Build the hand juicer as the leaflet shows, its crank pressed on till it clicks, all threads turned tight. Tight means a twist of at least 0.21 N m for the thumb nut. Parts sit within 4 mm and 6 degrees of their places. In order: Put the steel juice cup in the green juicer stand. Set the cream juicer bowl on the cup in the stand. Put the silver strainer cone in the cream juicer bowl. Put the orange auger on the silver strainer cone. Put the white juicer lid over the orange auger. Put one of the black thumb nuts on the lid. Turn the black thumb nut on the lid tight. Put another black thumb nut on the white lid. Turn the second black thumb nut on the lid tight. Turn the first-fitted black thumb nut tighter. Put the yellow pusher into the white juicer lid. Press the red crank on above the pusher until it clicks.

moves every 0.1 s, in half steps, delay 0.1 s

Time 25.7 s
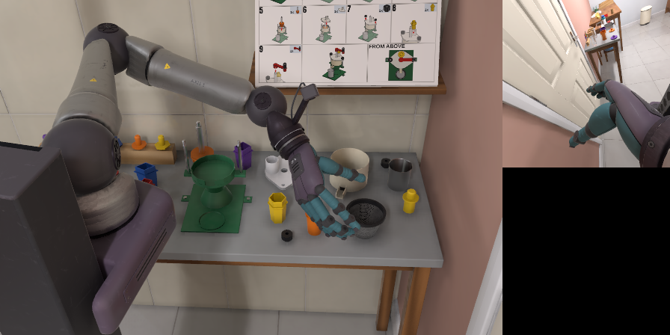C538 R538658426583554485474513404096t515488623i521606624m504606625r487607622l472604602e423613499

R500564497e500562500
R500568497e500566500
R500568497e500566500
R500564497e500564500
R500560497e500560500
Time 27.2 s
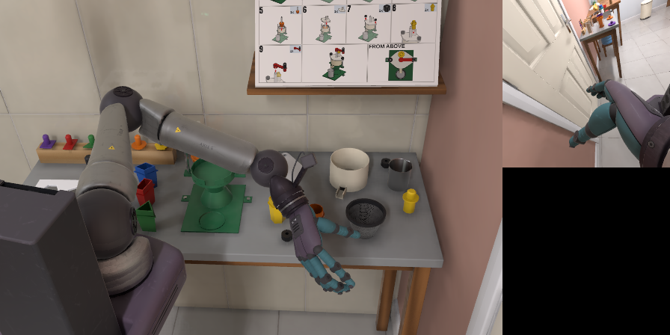C538 R538695426583554485474513404096t515488623i521606624m504606625r487607622l472604602e423651499

R500552500e497550500
R500554500e497556500
R500558497e500560500
R500554497e500556500
R500548497e500550500
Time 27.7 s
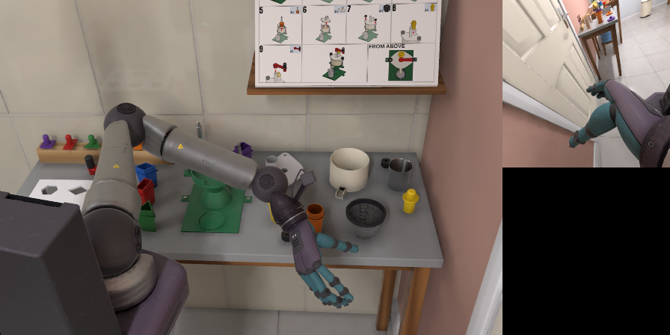C538 R538706426583554485474513404096t515488623i521606624m504606625r487607622l472604602e423661499

R500538497e497540500
R500524497e497530500
hold
hold
R501502499
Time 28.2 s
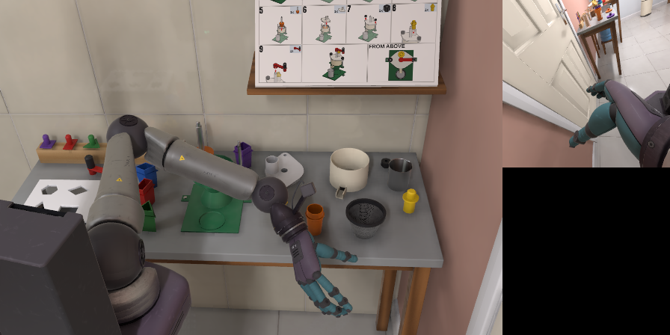C538 R538711426583554485474513404096t515488623i521606624m504606625r487607622l472604602e423667499

hold
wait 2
Ri501500500r500494501l500499500
Ri502500500m501500500r500467498l502482507
Rm502500500r502438474l505451500
Ri502500500m502500500r502444453l507437475
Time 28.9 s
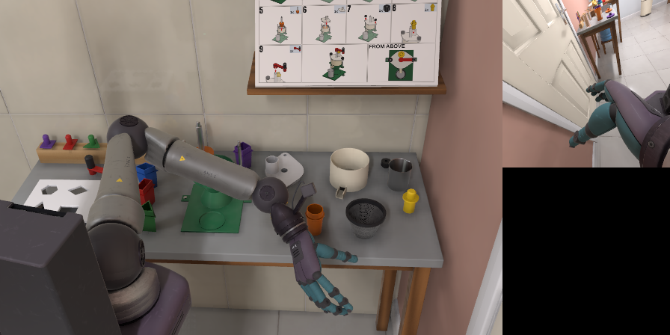C538 R538711426583554485474513404096t515488623i523605624m505606625r487571618l474583609e423667499

Rr503469452l505456455
Rl503483458
Rl500499479
Rl501500496
Rr500500498l501500498
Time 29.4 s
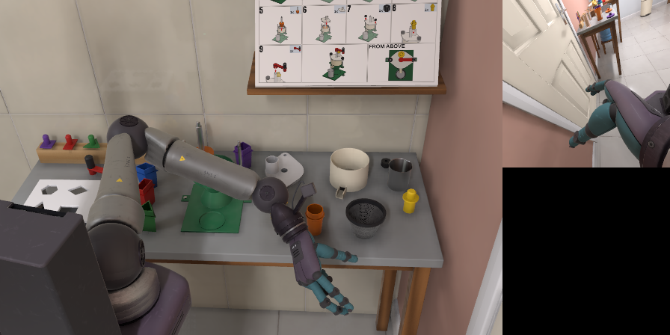C538 R538711426583554485474513404096t515488623i524605624m506606625r490540568l479539560e423667499

hold
Rr500500498l500501498
Rr500500498
hold
Rr500500498
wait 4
R500500497
hold
R500500494
hold
hold
hold
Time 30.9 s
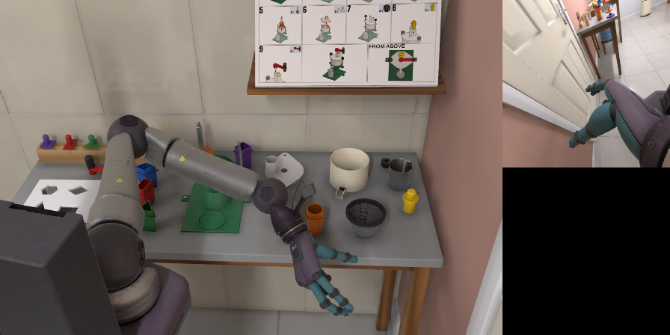C538 R538711426583554485474513404096t515488623i524605624m506606625r490540567l479539560e423667499

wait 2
R501500496499500501500
R504502490497498506500e514486499
R506506481495498509500e524470500
R507510474494496513500e538454497
R510514468491492519500e548440495
R512520465491488524500e560428490
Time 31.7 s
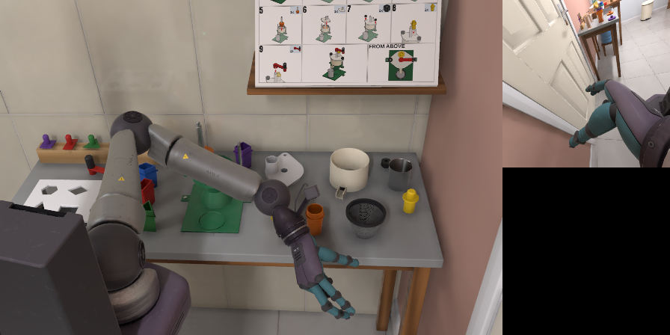C538 R538712423580558485475509404096t515488623i524605624m506606625r490540567l479539560e428661498

R517524464491484527500e573412482
R521526468492478530500e582402472
R524530476496472531500e589392459
R531528487499466531500e592386446
R534526501504458531500e590378431
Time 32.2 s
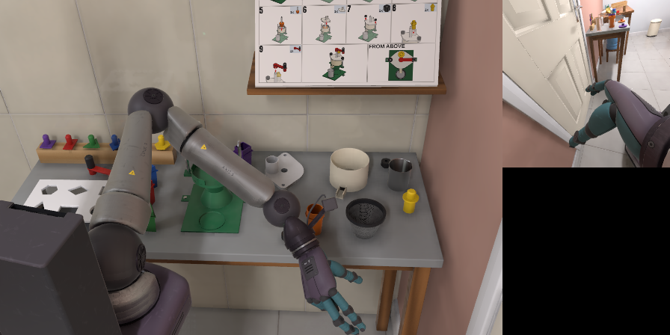C538 R541717418570570490485500401096t515488623i524605624m506606625r490540566l479539560e441646495

R539520517508452527500e587374417
R541510532512444522500
R546496547518440516500
R548478560522436509500
R549456571524432500500e540384366
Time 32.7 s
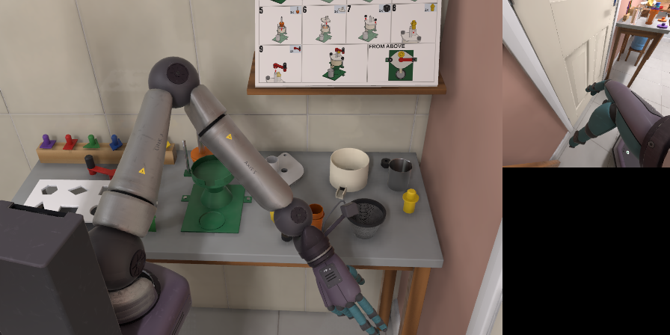C538 R548722422555582515518505402096t515488623i524605624m506606625r490540566l479539560e457622478

R546434577524432492500
R539414579523432483500
R533398576522434479500
R525384571520436475500e480426376
R516378563517440472500e470436387
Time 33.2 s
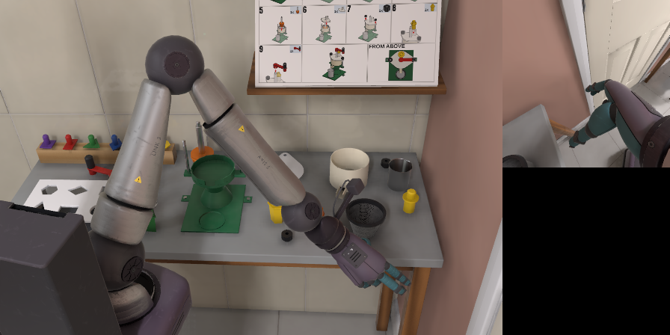C538 R557709439544575550560517422096t515488623i524605624m506606625r490540566l479539560e462601453

R505378554514444470500e464448403
R498386544511452470500e462458414
R492396536507458471500e463466428
R490412529506466476500e466474442
R490428520503474481500
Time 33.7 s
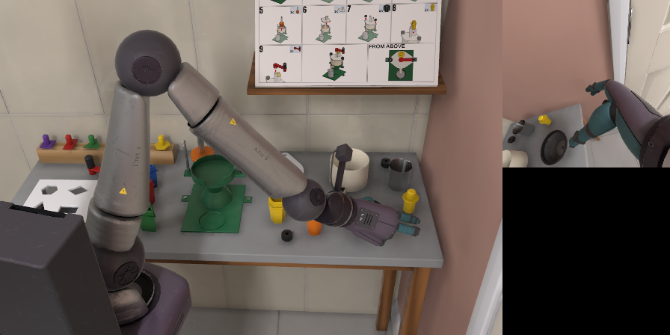C538 R558684451533561572588507453096t515488623i524605624m506606625r490540566l479539560e454589431

R491450513502482486500
R493470507
hold
hold
hold
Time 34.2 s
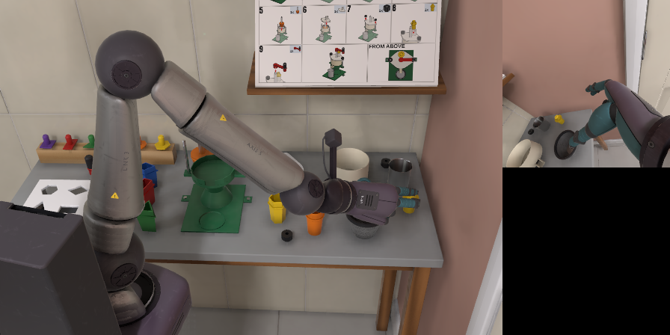C538 R557675454531558576593500463096t515488623i524605624m506606625r490540566l479539560e451588427

hold
R475492501504500498500t500511501i500492501m500488500
R448484504506500497500
R416478510510504495500t500507501i500493501m500489500
R396476519511508494500t500504500i500495500m500496500
R400484530511514497500t500505501i500497500
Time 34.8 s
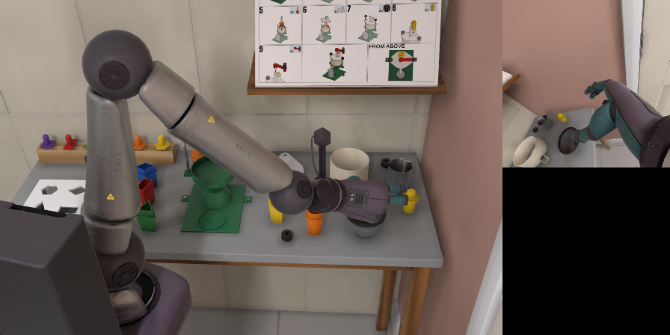C538 R551673455532555577593500462083t515498624i524597625m506595625r490540566l479539560e446586424

R413494540508516497500t500519501i499492501m500493500r500501498l500500498
R439508550503520500500t500506501i500498501m500497500r500501499l500500499
R460518556499524501500t501515500i499492501m500492500r500501498l500500498
R479524562496526504500t500490499i500502499m500504500r500500501l501500501
R495528568492528506500i500503499
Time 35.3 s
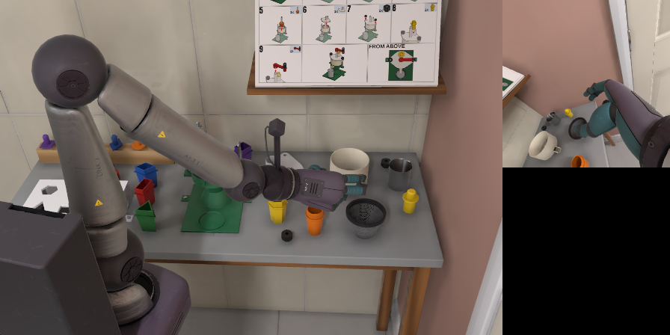C538 R536672463542550576588499452064t515510626i523590627m506589625r490540565l478539558e433584417

R505528575489530509500
R521534584489528509500
R537542596488526510500e518534638
R556552599492518509500e527550654
R571558600495512506500e538562651
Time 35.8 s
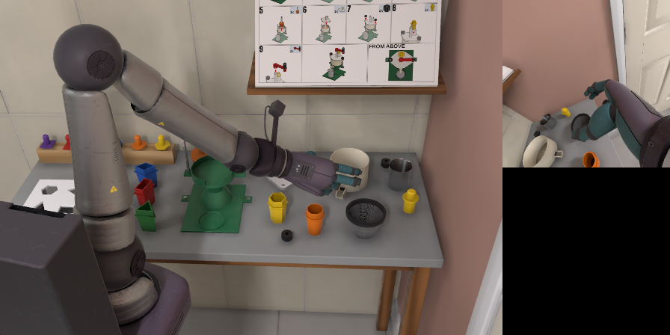C538 R539679480553558562576500435078t515500625i523593626m506593625r490540566l479539559e438588440

R581564592497504503500e552570633
R586568584499498501500e564576614
R590572576503492500500
R590572571504490498500
R587568562504490498500
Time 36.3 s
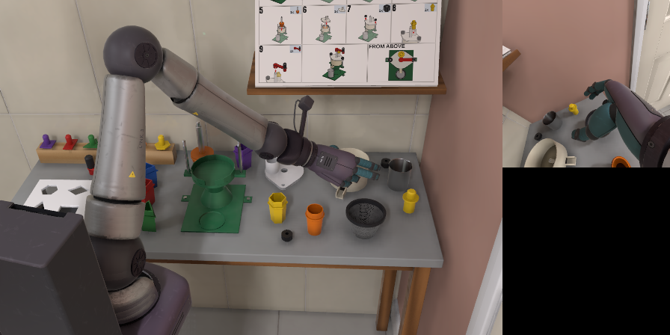C538 R555693498553560560575500434078t515500625i523593626m506593625r490540566l479539559e450603463

R578562554506490497500
R567552545504490496500
R555542534504492498500
R539528522503494497500
hold
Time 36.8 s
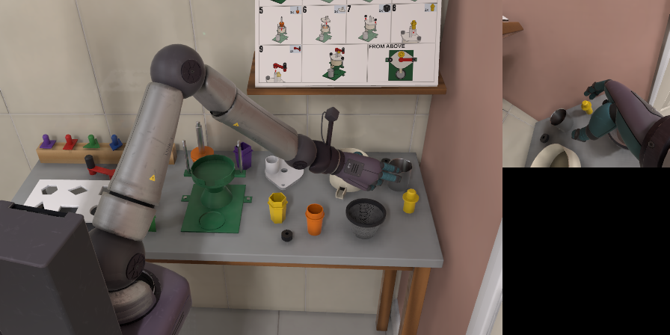C538 R569704509549558565580500439078t515500625i523593626m506593625r490540566l479539559e464615469

R507504504501498499500
hold
R499498499
hold
R503502503
R514516518
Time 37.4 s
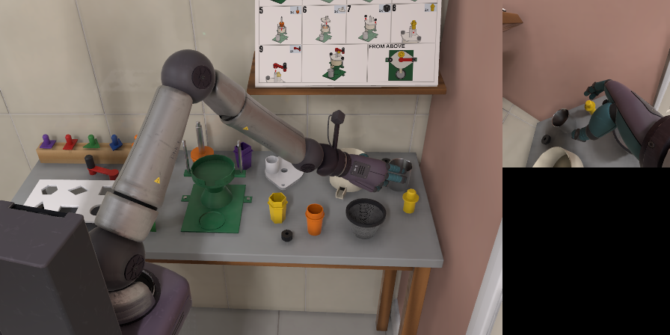C538 R571705510549557566580500440078t515500625i523593626m506593625r490540566l479539559e465616469

R526532534
R536548552
R545558560
R548562566
R548562566t500504500i500496500m500495500
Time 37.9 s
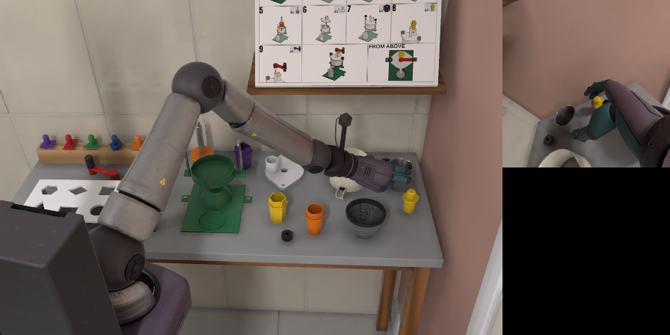C538 R579715520549557566580500440078t515500625i523593626m506593625r490540566l479539559e469629477

R545558563500500500500
R542552557i500496500m500495500
R533542547t500504500i500496500m500495500
R526530534t500504500i500496500m500495500
R514516521i500496500m500495500
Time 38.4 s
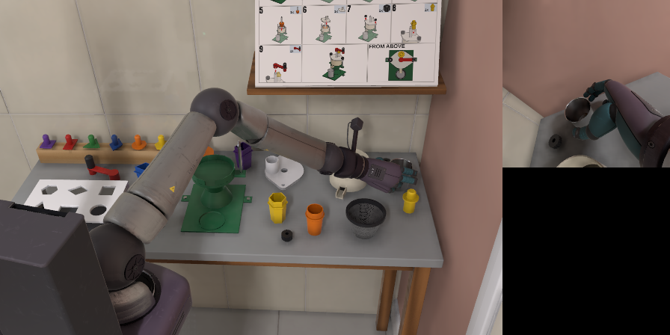C538 R587725531549557566580500440065t515506625i523587626m506585625r490540566l479539559e475644481

Rt500504500i500496500m500495500
Rt500504500i500496500m500495500
Ri500496500m500495500
Rt500504500i500495500m500498500
Rt500499500i500495500m501500500
Rt500500499i501500500m500499500
